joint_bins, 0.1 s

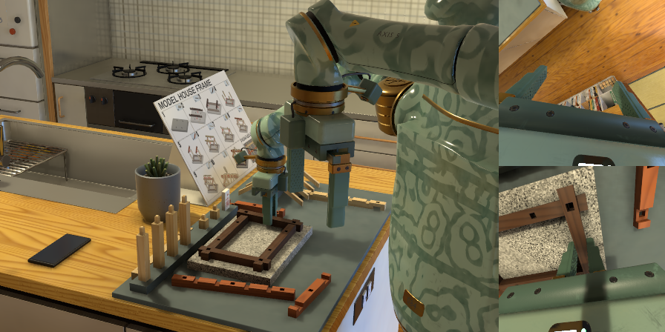R joints 79 113 -106 122 99 -74 -105, 199 -517 52, 0 0 -100, -69 -73 0, 17. L joints 137 29 -107 100 162 -109 100, 398 117 379, 0 0 -100, 0 100 0, 110. Torso joints 426. Base. Camera 771 872 732, -33 -88 -34, -94 35 1

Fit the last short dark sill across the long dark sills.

128 127 127 127 127 129 128 1 128 128 128 128 128 128 128 255 128 128 128 128
